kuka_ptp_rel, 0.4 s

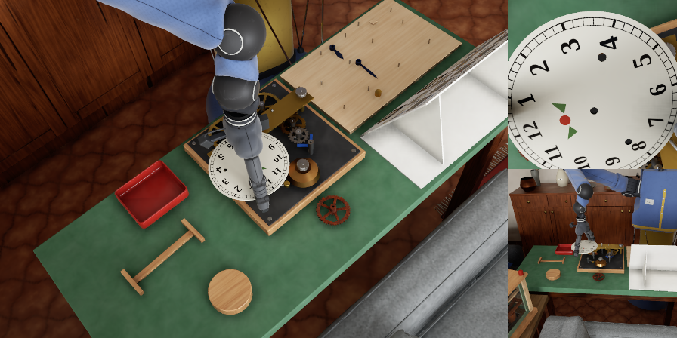R joints 127 40 -129 98 -75 27 -33, 780 -339 957, -5 0 -100, -99 10 5, 152, tips 0 -95 175, 15 95 176, -15 94 176. Torso joints 550. Camera 1396 -490 1929, -52 13 -84, 39 91 -10

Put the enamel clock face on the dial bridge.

PTP_REL {A1 1.06, A2 1.26, A3 1.85, A4 7.42, A5 0.53, A6 -1.31, A7 6.35}
GRIP(152.2)
